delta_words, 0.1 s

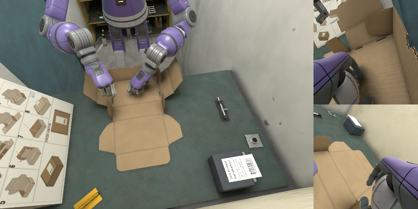R -211 565 409, -3 99 -13, 59 -8 -80, 15, tips 17 25 106, 17 68 107, 6 43 74, -10 40 65. L -105 695 515, 2 100 0, 83 -2 56, 27, tips 16 -17 106, 16 -76 106, 6 -43 74, -10 -41 66. Base. Camera 1557, -2 85 53, 100 3 0

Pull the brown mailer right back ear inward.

R left 3 down 5 near 13 ccw 9 tipleft 2 open 2t500499500i500502500m500500501r500500501 L right 1 down 15 away 3 tipaway 1 open 1t500500500i500499502m500500500r500500499 B500500500
